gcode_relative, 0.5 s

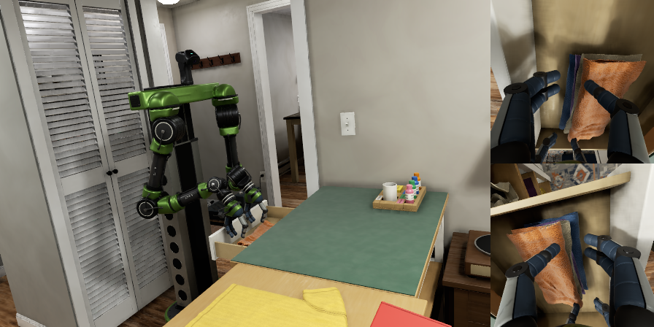R 326 -155 777, 6 0 -100, -99 11 -6, 36, tips 0 -27 146, 12 26 147, -12 26 147. L 324 16 779, 5 0 -100, 100 5 5, 36, tips 0 27 145, 12 -26 147, -12 -26 146. Base. Camera 1269 -1411 1437, -55 81 -22, 83 54 -12

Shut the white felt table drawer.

T1 G91 G1 X6.2 Y-0.1 Z23.1 A0.0 B0.0 C0.0 S36.2
T2 G91 G1 X7.2 Y0.0 Z23.2 A0.0 B0.0 C0.0 S36.4
